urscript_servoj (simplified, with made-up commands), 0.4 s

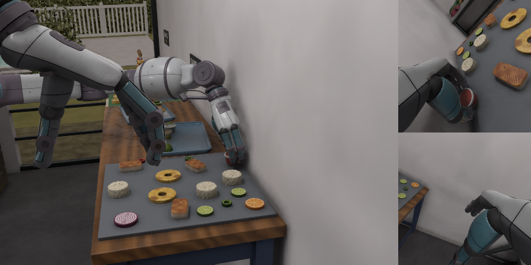R joints 114 72 -44 128 81 -99 49, 582 -329 312, 1 0 -100, 100 0 1, 119, tips 21 -14 152, 30 130 154, 6 130 155. L joints 109 50 -72 82 103 -64 -59, 863 265 51, 25 4 -97, -17 99 0, 43, tips 22 -26 153, 34 -90 154, 9 -89 155. Torso joints 368. Camera 679 -805 496, 7 94 -33, 100 -9 -3
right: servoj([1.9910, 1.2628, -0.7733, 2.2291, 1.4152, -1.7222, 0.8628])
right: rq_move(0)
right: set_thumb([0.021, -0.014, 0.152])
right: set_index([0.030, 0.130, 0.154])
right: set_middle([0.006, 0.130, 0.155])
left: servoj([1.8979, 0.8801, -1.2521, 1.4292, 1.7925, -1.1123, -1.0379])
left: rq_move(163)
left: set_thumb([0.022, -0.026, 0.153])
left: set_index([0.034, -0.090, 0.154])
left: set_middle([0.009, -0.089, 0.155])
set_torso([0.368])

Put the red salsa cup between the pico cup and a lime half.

left: servoj([1.9459, 0.8809, -1.2619, 1.4280, 1.8113, -1.1413, -1.0219])
left: rq_move(195)
left: set_thumb([0.022, -0.030, 0.153])
left: set_index([0.033, -0.087, 0.154])
left: set_middle([0.009, -0.086, 0.154])
